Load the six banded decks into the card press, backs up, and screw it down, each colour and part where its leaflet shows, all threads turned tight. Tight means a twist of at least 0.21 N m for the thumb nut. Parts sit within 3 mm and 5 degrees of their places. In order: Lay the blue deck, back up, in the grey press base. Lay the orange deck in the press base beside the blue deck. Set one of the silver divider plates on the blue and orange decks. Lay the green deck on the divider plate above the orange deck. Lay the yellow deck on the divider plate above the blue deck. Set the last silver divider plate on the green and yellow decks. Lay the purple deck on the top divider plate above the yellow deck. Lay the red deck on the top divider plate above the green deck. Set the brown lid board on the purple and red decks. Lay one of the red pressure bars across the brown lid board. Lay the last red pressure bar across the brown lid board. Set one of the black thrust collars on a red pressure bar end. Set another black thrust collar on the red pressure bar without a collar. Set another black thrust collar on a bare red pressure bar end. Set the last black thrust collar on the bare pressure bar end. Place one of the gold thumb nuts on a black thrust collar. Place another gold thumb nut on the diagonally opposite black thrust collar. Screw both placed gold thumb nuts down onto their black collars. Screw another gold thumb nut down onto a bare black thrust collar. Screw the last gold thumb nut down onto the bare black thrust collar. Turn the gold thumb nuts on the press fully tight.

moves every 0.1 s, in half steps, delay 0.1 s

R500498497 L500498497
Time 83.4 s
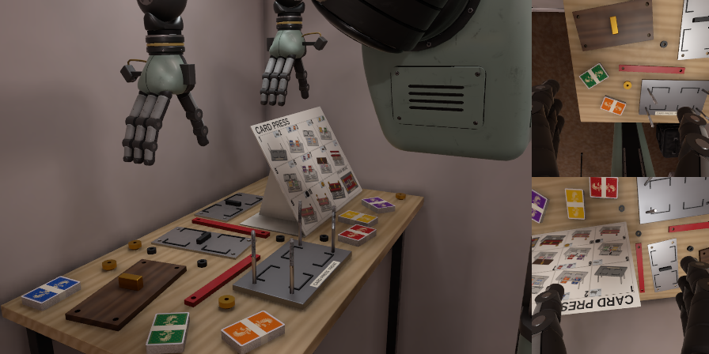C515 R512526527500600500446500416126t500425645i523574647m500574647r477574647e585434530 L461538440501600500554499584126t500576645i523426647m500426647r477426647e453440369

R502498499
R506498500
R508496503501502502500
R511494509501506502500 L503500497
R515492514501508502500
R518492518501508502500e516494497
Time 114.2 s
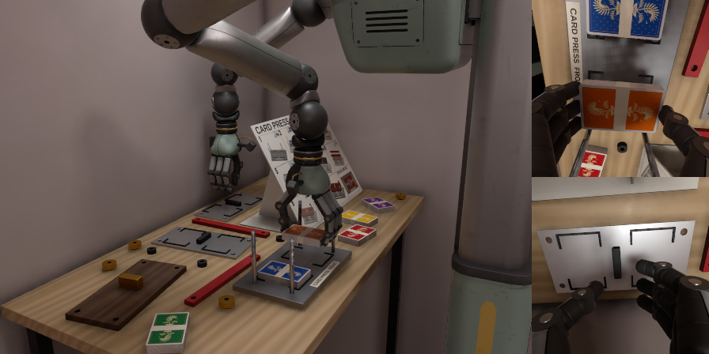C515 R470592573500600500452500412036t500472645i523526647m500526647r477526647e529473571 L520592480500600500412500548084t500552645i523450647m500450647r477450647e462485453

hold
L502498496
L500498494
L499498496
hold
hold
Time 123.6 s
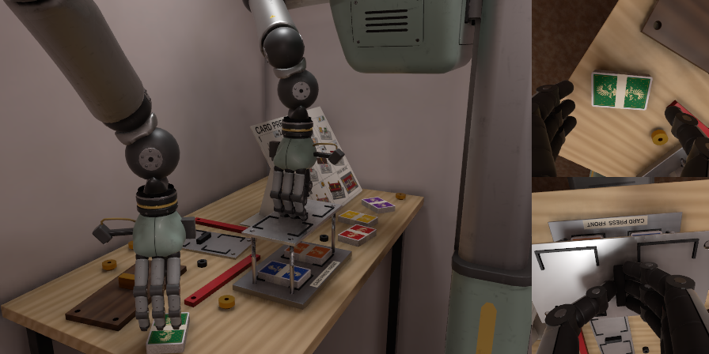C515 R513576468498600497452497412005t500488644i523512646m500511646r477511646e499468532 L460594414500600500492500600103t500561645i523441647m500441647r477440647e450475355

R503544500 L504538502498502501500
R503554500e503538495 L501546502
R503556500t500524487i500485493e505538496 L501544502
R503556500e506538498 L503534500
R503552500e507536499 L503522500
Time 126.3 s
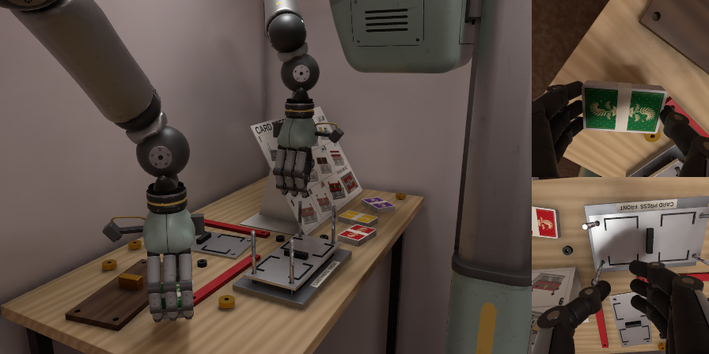C515 R516566492499600498452498412021t500480645i523519646m500519647r477519646e512455556 L466586420499600501477499597084t500554645i523453647m500453647r477452647e448474360

R514484596502500499500 L550424552499472498500t500491500i500505500m500505500r500505500e470476560
R514490593e597496582 L554430554500472500500t500493500i500504500m500504500r500504500e470474581
R513494592503500500500e608514579 L558438558498474501500t500493500
R515498590e610522569 L565448566500472500500t500494500i500503500m500503500r500503500e471474625
R513500573e591516548 L570464572500472500500e480466649
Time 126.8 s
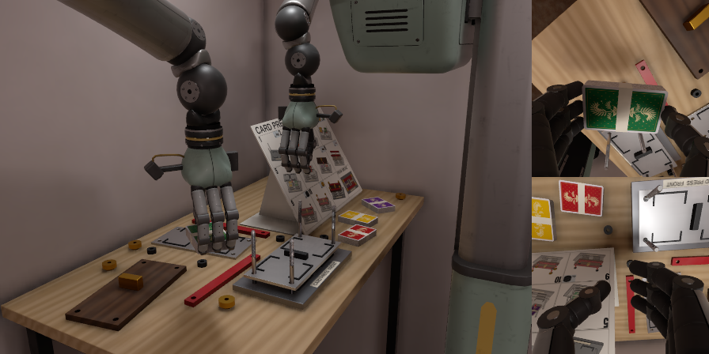C515 R519564518499600499452499412021t500480645i523519646m500519647r477519646e541455579 L481568437500600501453499588085t500555645i523453647m500452647r477452647e439468384

R510500552 L571478573499472498500e494462658
R507500526 L570496572499472498500t500492501e507484649
L570508572500472500500e524508641
R499498496 L568520570500474500500e533508633
L569532568502474499500i500504500m500504500r500504500e546516621
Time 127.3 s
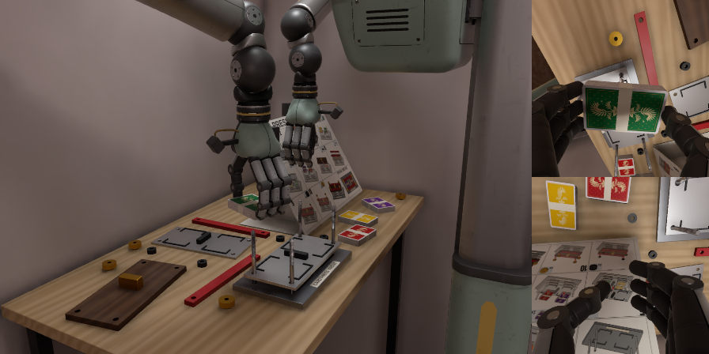C515 R520564526499600499452499412021t500480645i523519646m500519647r477519646e549456583 L498567456500600500434500575085t500555645i523452647m500452647r477452647e443465426

L566542567503472500500t500491501
L565548566502472499500
L561552561500474500500
L554554554501476502500
L545546543503480500500i500505500m500505500r500505500
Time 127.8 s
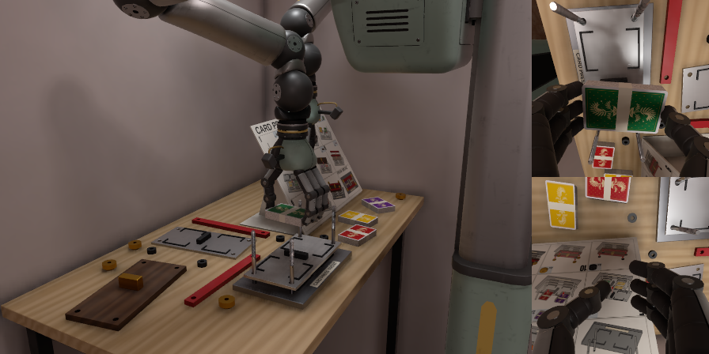C515 R520564526499600500452499412021t500480645i523519646m500519647r477519646e549455583 L517582476500600499416500554085t500555645i523452647m500452647r477452647e457478449

L530532529502484499500
L515516514
hold
hold
hold
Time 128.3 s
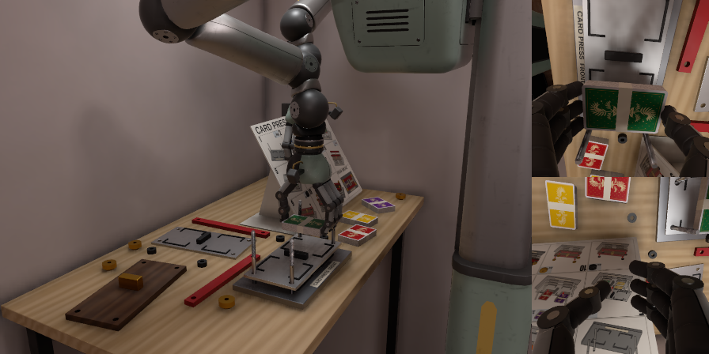C515 R520564526499600500452499412021t500480645i523519646m500519647r477519646e549455583 L521587480500600499412500548085t500555645i523452647m500452647r477452647e461483452

hold
hold
hold
R499498496 L500500494
hold
hold
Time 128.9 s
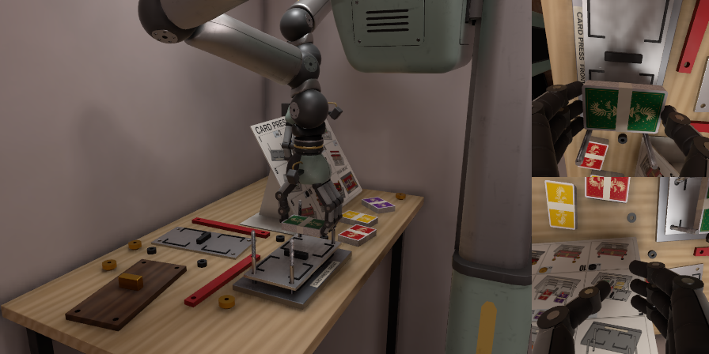C515 R520564526499600500452499412021t500480645i523519646m500519647r477519646e549455583 L521587480500600500412500548085t500555645i523452647m500452647r477452647e461483452

hold
L502516499500500503500
L504532499498500507500
L507538499498500507500
L504534499498500504500
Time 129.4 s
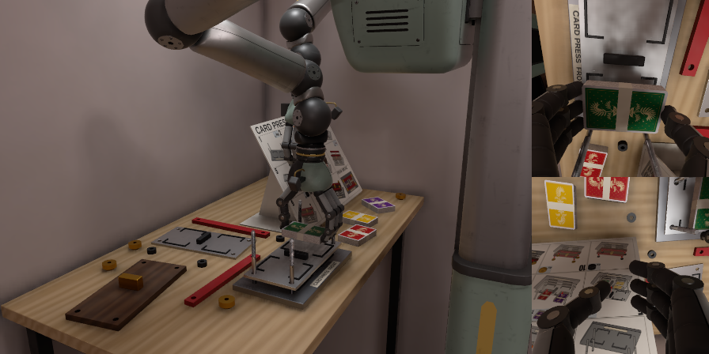C515 R520564526499600500452499412021t500480645i523519646m500519647r477519646e549455583 L522594480496600498412498548085t500555645i523452647m500452647r477452647e464487455

L502522499
L500512497
L503504497
L507502499
L504502499502500496500
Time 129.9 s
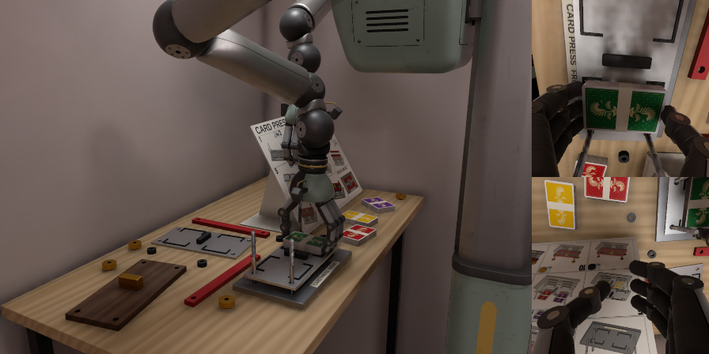C515 R520564526499600500452499412021t500480645i523519646m500519647r477519646e549455583 L522597480496600498412498548085t500555645i523452647m500452647r477452647e466490455

R503500497 L502504499506500492500
L500502497
hold
hold
R502498499
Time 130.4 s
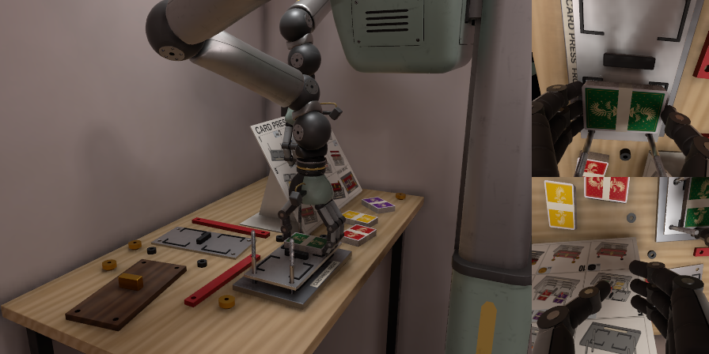C515 R520564526499600500452499412021t500480645i523519646m500519647r477519646e549456583 L522597480500600500412500548085t500555645i523453647m500452647r477452647e463490452

Lt500494500i500503500m500503500r500503500
L500500497t500498500i500501500m500501500r500501500
L500502497t500501500i500499500m500499500r500499500
hold
L502498499500500500500t500501500i500499500m500499500r500499500
Lt500501500i500499500m500499500r500499500
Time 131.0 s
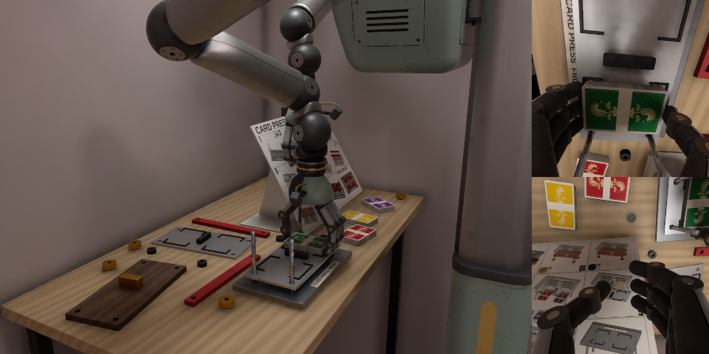C515 R520564526499600500452499412021t500480645i523519646m500519647r477519646e549456583 L522598480500600500412500548088t500557645i523451646m500451646r477451646e464490452

Lt500503500i500497500m500497500r500497500
L500496497t500506500i500492500m500492500r500492500
L502490496t500504500i500492500m500492500r500492500
L502472496t500501500
L500450497e488464505
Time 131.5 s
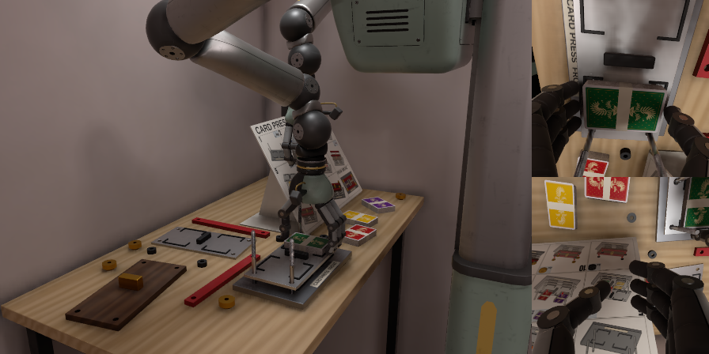C515 R520564526499600500452499412021t500480645i523519646m500519647r477519646e549456583 L522595480500600500412500548099t500561645i523444647m500444647r477443647e463489452

L500428497e488450508
L502412499e487438509
L500408497e493414517
L500416497e497414515
L502432496e497438505
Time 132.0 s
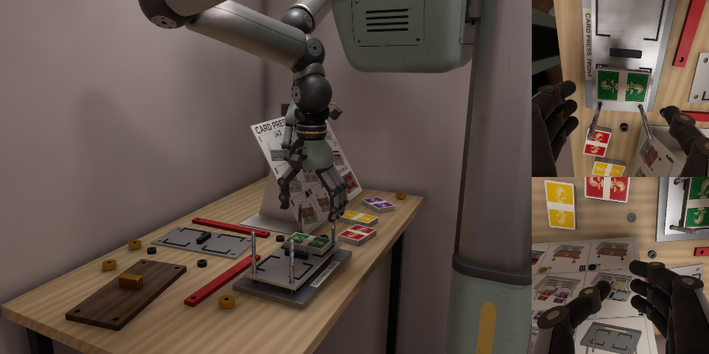C515 R520564526499600500452499412021t500480645i523519646m500519647r477519646e549456583 L522572480500600501412500548099t500559645i523443647m500443647r477443647e461469456

L502450496e500454503
L500474497e498468501
hold
hold
hold
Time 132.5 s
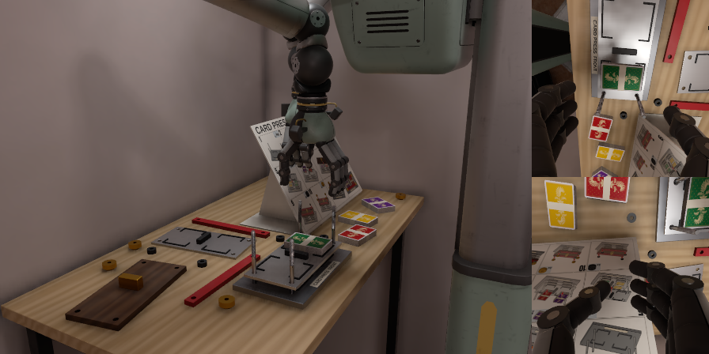C515 R520564526499600500452499412021t500480645i523519646m500519647r477519646e549456583 L522566480500600500412500548099t500559645i523443647m500443647r477443647e461463456

hold
B492505500
B479514499
B467522499
R508492482503500500500 B462526499
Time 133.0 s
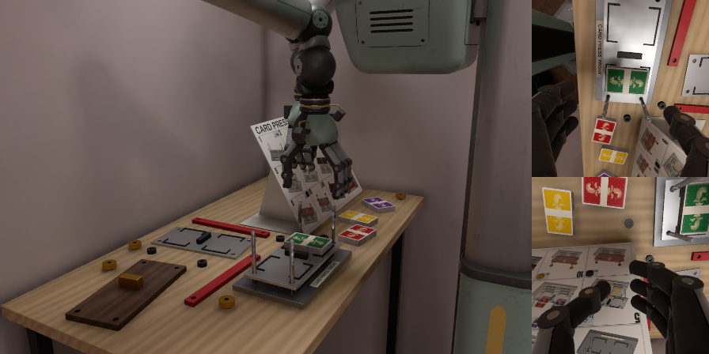C515 R526564516499600499451499413021t500480645i523519646m500519647r477519646e553456574 L528566470500600500412500548099t500560645i523443647m500443647r477443647e465463448

B462526499
B468522499
B480513500
L493502514
R495504512
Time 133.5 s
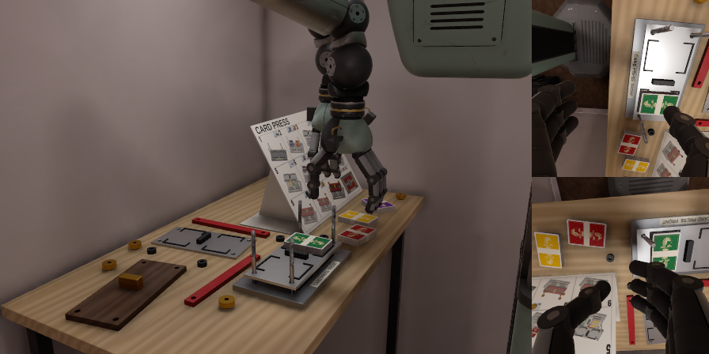C515 R533563501499600501451500413021t500480645i523519646m500519647r477519646e561456559 L535565455500600501412499548099t500560645i523443647m500443647r477443647e473463433

hold
hold
hold
hold
hold
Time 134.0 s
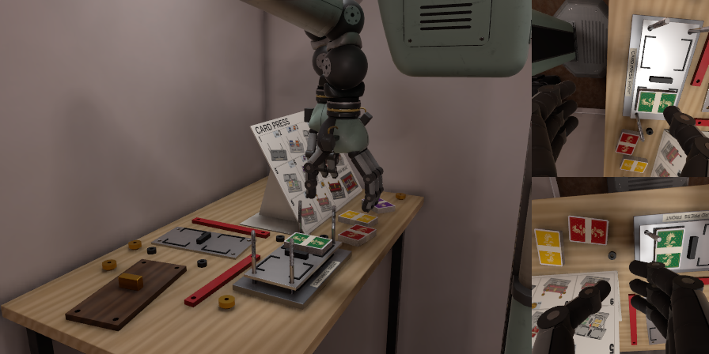C515 R533564503499600500451500413021t500480645i523519646m500519647r477519646e561456560 L535566457500600500412500548099t500560645i523443647m500443647r477443647e473463434

hold
hold
hold
R507504505500490500500t500497500i500503500m500503500r500503500 L474498494500510500500t500496500i500503500m500503500r500503500
R512510511500482500500t500493500i500506500m500506500r500507500e528522511 L444498490500522500500t500492500i500506500m500506500r500506500
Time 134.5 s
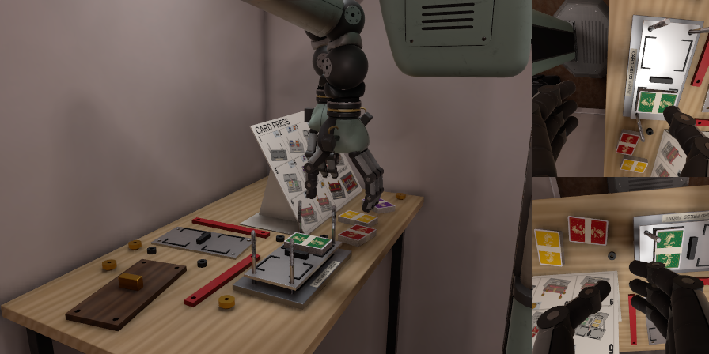C515 R534565504500600500456500410023t500479645i523520646m500520647r477520646e562456560 L530566457500600500415500553096t500558645i523444647m500444647r477444647e471462432

R512512514500480500500t500490500i500510500m500509500r500510500e536530514 L424498489500528500500t500489500i500510500m500510500r500510500
R513514518501478502500t500488500i500511500m500511500r500511500 L411498489500532500500t500490500i500511500m500511500r500511500
R513516521501476502500t500488500i500512500m500512500r500512500 L403498491500536500500t500492500i500512500m500512500r500512500
R515518521500474500500t500487500i500512500m500512500r500512500 L406498492500536500500i500512500m500512500r500512500
R517518523500472500500t500487500i500512500m500512500r500512500e542518512 L407498490500536500500t500495500i500512500m500512500r500512500
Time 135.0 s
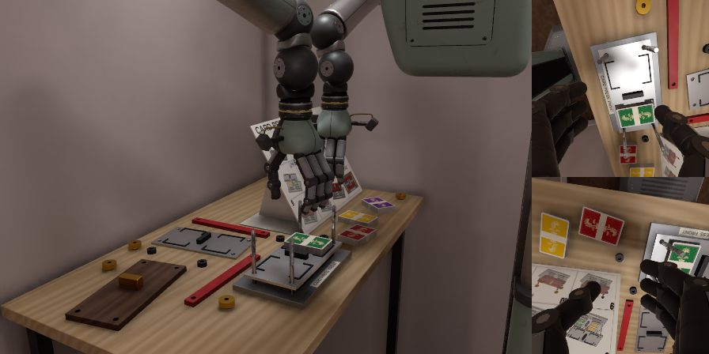C515 R537569510499600500475500403051t500465645i523534647m500534647r477534647e572461563 L508566455500600500434500575071t500548645i523458647m500458646r477458646e460456414

R520518523500472500500t500487500i500512500m500512500r500512500e549528511 L406498492500536500500t500494500i500512500m500512500r500512500
R519520526500472500500t500487500i500512500m500513500r500512500 L406498492500536500500t500492500i500512500m500512500r500512500e479476442
R518520527501470502500t500487500i500512500m500513500r500512500 L406500492500536500500t500491500i500505500m500505500r500505500e485476452
R517518525501470502500t500487500i500512500m500512500r500512500 L406504492500534500500t500490500i500505500m500505500r500505500
R517520523500470500500t500488500i500512500m500511500r500511500 L406510489500534500500t500489500i500503500m500503500r500503500
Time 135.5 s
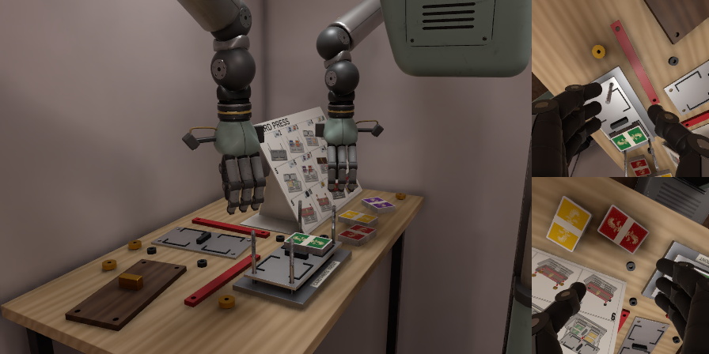C515 R541575517499600500503500400086t500448645i523551647m500552647r477552647e584466565 L481566453500600500463500593049t500538645i523471647m500471647r477471647e454450399

R517520523500472500500r500508500e534516500 L406516489500536500500t500498500i500502500m500502500r500502500
R518518524500472500500e540518500 L408522492500536500500t500489498i500508499m500508499r500508499
R519520526500470500500e534514500 L410528493501536502500t500498500i500501500m500501500r500501500e494520487
R518520527501470502500e528508499 L413534493501536502500t500495500e492534488
R517520525501470502500 L416542491500536500500t500492498i500502499m500502499r500502499e494548490
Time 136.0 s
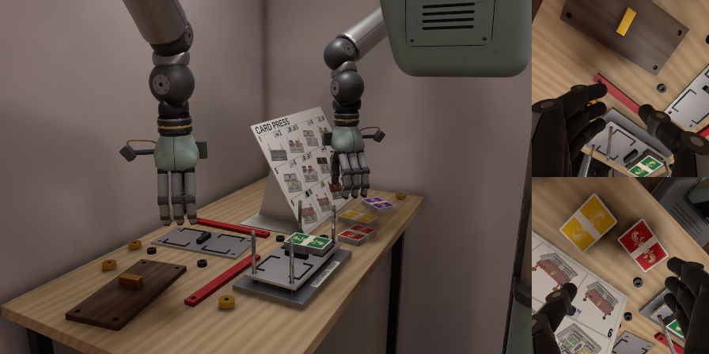C515 R546581525499600500531500405101t500440645i523559647m500559647r477559647e594469566 L455574451500600500496500600036t500530645i523476646m500476646r477475646e452454393

R515518524500470500500 L418548491500536500500t500498500i500498500m500499500r500499500e496552498
R518518524500472500500 L421552491501536502500t500499500e500552506
R518520524500472500500e526510496 L425552493501534502500i500498501m500498501e502548514
R518520524500470500500e529516496 L442544494501528502500e504542517
R518520524500470500500 L459532496501522502500e505536515
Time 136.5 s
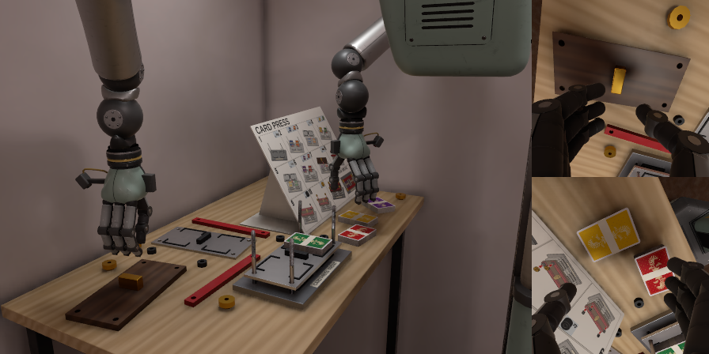C515 R551587532500600499556499417101t500439645i523559647m500559647r477559647e602471565 L434588449500600500528500596035t500527645i523474647m500475647r477475646e453467394

R517516523501474502500 L479514497
R515516521501476502500
R513514518500478500500 L502500496
R512510514500482500500 L503498497500500500500
R510510512503484500500
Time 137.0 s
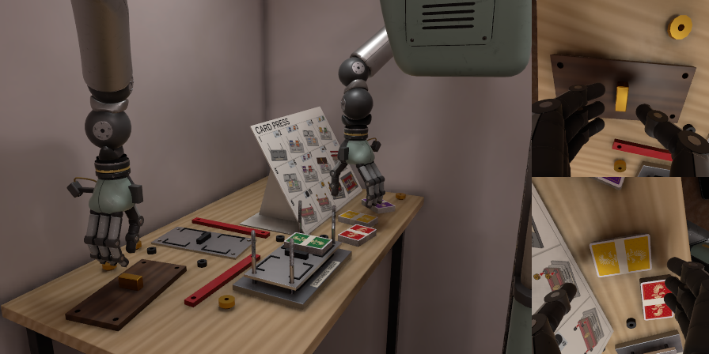C515 R554592539500600499573500432101t500439645i523559647m500559647r477559647e606471564 L431590449500600500532500595035t500527645i523474647m500474647r477475646e453469395

R509510511503484500500
R507504508500490500500
hold
hold
hold
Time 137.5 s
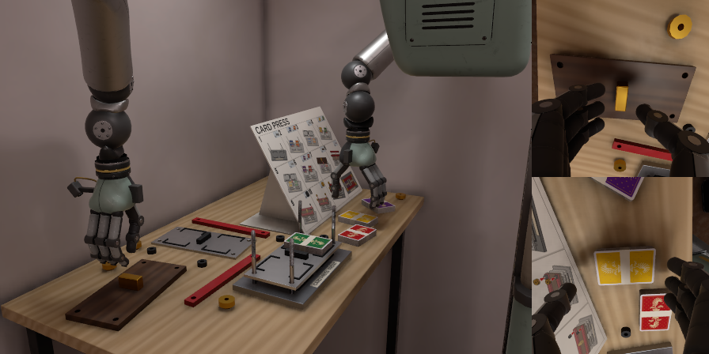C515 R556593541500600500578500438101t500439645i523559647m500559647r477559647e607471564 L431590449500600500532500595035t500527645i523474647m500474647r477475646e453469395

hold
L500500497
R499498496 L502500496
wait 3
R510516494500502500500
R518534490
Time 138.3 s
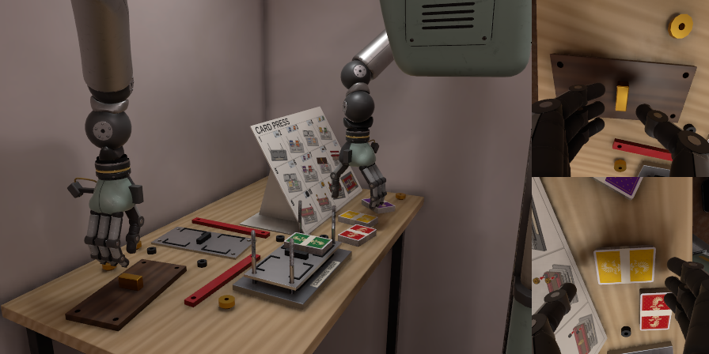C515 R555593540500600500578500437101t500439645i523559647m500559647r477559647e606472564 L432590449500600500532500595035t500527645i523474647m500474647r477475646e453469395

R515544490500502500500e493528498
R508546493
R503536497
R499520498501502502500
R502510496
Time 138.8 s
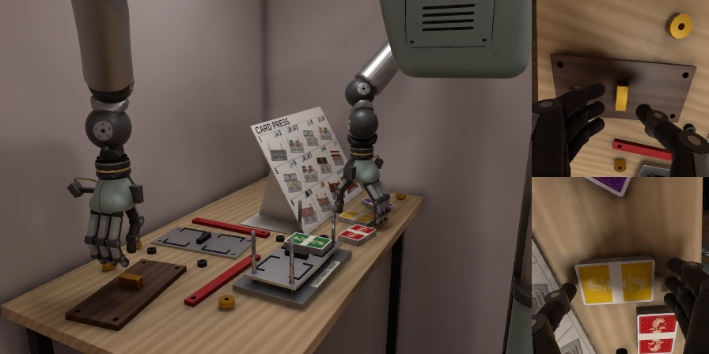C515 R558605539500600500577500436102t500439645i523560647m500559647r477559647e604478564 L431590449500600500532500595035t500527645i523474647m500474647r477475646e453469395

hold
hold
hold
R499498498t500503500i500499500r500499500
Rt500506500i500495500m500496500r500496500
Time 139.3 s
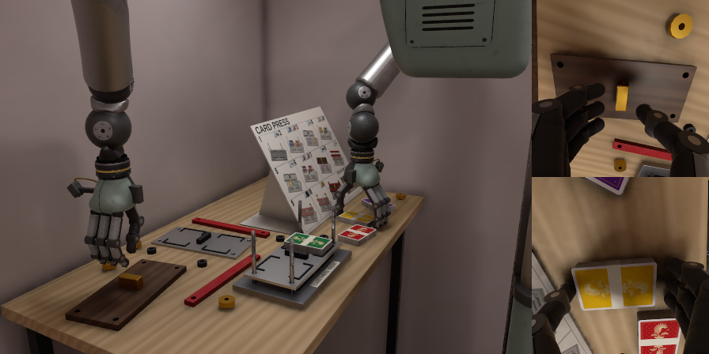C515 R558606539500600500577500436100t500440645i523559647m500559647r477559647e604478564 L432590449500600500532500595035t500527645i523474647m500474647r477475646e453469395

Rt500509500i500492500m500493500r500492500
Rt500509500i500490500m500490500r500490500
Rt500501500i500499500m500501500r500499500
Rt500511500i500496500m500496500r500496500
Rt500523499i500490500m500491500r500490500
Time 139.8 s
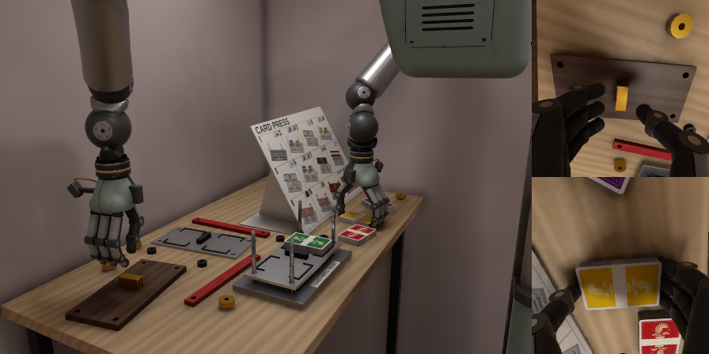C515 R558606539500600500577500436086t500448645i523552647m500552647r477552647e604478564 L432590449500600500532500595035t500527645i523474647m500474647r477475646e453469395

Rt500531497i500485500m500485500r500485500
Ri500485500r500485500
R502494496t500530495i500481499m500482499r500481499
R500470494m500483499
R495440491500498500500t500527496i500482499m500484499r500483499
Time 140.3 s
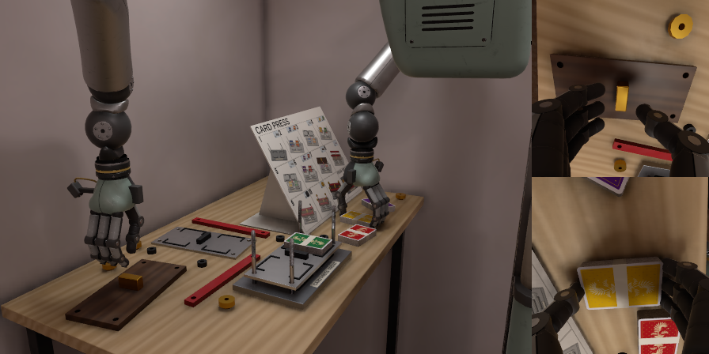C515 R558601539500600500577500436083t500450645i523551646m500551647r477551647e605477564 L431590449500600500532500595035t500527645i523474647m500474647r477475646e453469395

R485420473500496500500t500525497i500485500m500487500r500485500
R474412454500496500500t500522498i500488500m500489500r500488500
R466414442502496499500t500519498i500490500m500491500r500490500
R461418436502494499500t500516499i500491500m500493500r500491500e444486509
R460426432500494497500t500514499i500492500m500494500r500492500e424484510
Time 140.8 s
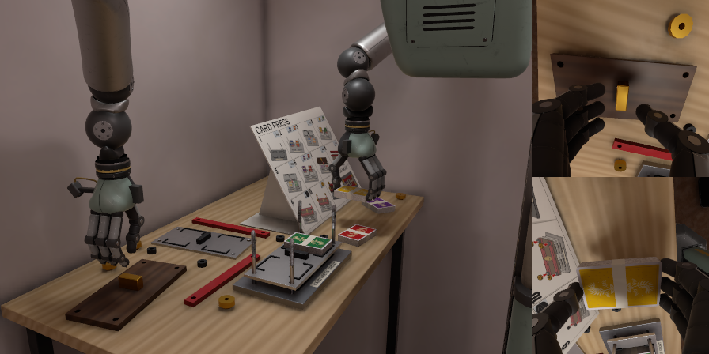C515 R550580527499600500579501439083t500449645i523550646m500550647r477550646e602471565 L432590449500600500532500595035t500527645i523474647m500474647r477475646e453469395

R457432429499496498500t500514500i500493501r500493501e409484505
R453442421500496500500t500513500
R451452415502494499500m500494500
R446466409502494499500t500515499i500492500r500492500e350482476
R442480405500496500500t500517499i500491500m500493500r500491500e345474461
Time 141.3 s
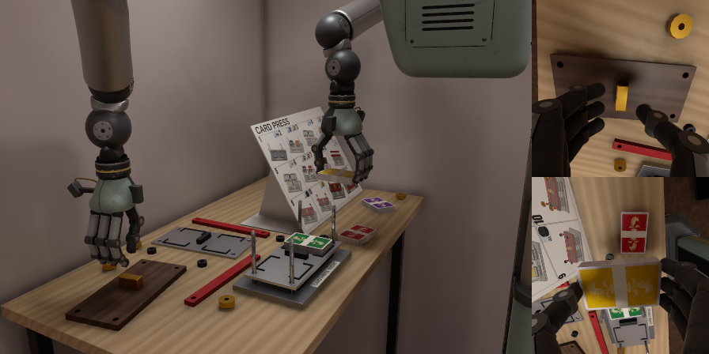C515 R535566502500600500582501443084t500449645i523551647m500551647r477551647e570467563 L432590449500600500532500595035t500527645i523474647m500474647r477475646e453469395

R443496406500496500500i500490500m500492500e352476445
R444508408500494500500t500518499e365490432
R446520407500494500500e382512427
R449530410499496498500e404532425
R450540414500496500500e419540427
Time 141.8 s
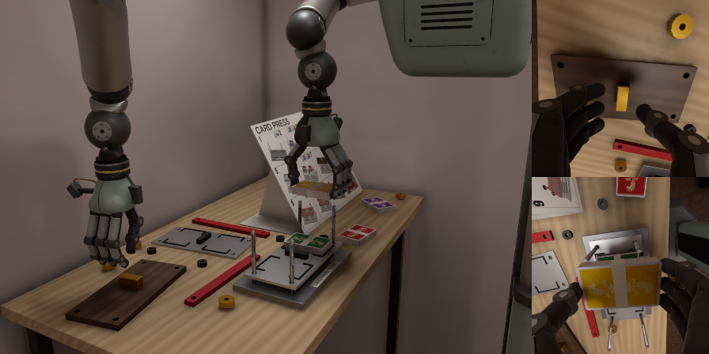C515 R521570480500600500585500447084t500449645i523550647m500551647r477551647e535468544 L431590449500600500532500595035t500527645i523474647m500474647r477475646e453469395

R449548417498494501500e431542422
R449552420498494501500
R456554427498496501500
R468546441500496503500
R478532459
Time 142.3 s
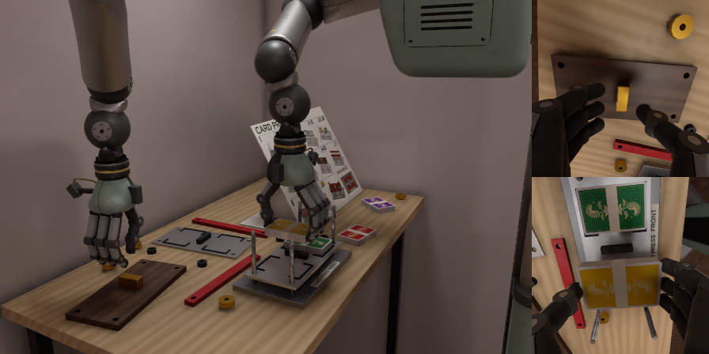C515 R508585458500600500587500451084t500449645i523550647m500551647r477551647e520480523 L431590449500600500532500595035t500527645i523474647m500474647r477475646e453469395

R489514481
R498504494
hold
hold
hold
